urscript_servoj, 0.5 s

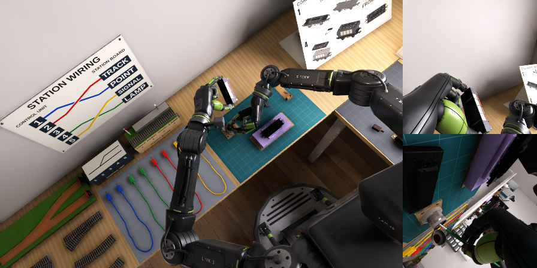R joints 59 16 -76 57 -43 71 -21, 486 85 854, 20 97 -11, -92 14 -37, 2, tips 15 39 124, 23 56 126, 6 55 126, -10 43 56, -22 42 51. L joints 44 42 -42 106 64 -36 43, 548 60 1002, 12 -77 -63, -92 15 -36, 58, tips 15 4 124, 15 -93 127, 7 -45 63, -10 -43 56, -22 -42 51. Torso joints 398. Base. Camera 151 237 1825, 36 -4 -93, -51 -84 -16
servoj([1.0293, 0.2836, -1.3262, 1.0028, -0.7480, 1.2449, -0.3669]) # right
rq_move(250) # right
set_thumb([0.015, 0.039, 0.124]) # right
set_index([0.023, 0.056, 0.126]) # right
set_middle([0.006, 0.055, 0.126]) # right
set_ring([-0.010, 0.043, 0.056]) # right
set_little([-0.022, 0.042, 0.051]) # right
servoj([0.7674, 0.7245, -0.7358, 1.8513, 1.1177, -0.6299, 0.7432]) # left
rq_move(102) # left
set_thumb([0.015, 0.004, 0.124]) # left
set_index([0.015, -0.093, 0.127]) # left
set_middle([0.007, -0.045, 0.063]) # left
set_ring([-0.010, -0.043, 0.056]) # left
set_little([-0.022, -0.042, 0.051]) # left
set_torso([0.398])
set_base([0.000, 0.000, 0.0000])

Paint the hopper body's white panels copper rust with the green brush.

servoj([1.0561, 0.3629, -1.3132, 1.1940, -0.7582, 1.1762, -0.2853]) # right
rq_move(255) # right
set_thumb([0.015, 0.049, 0.121]) # right
set_index([0.022, 0.051, 0.124]) # right
set_middle([0.006, 0.050, 0.123]) # right
set_ring([-0.010, 0.043, 0.055]) # right
rq_move(141) # left
set_thumb([0.015, -0.006, 0.125]) # left
set_index([0.015, -0.084, 0.128]) # left
set_ring([-0.011, -0.042, 0.056]) # left
set_base([0.000, 0.000, -0.0002])
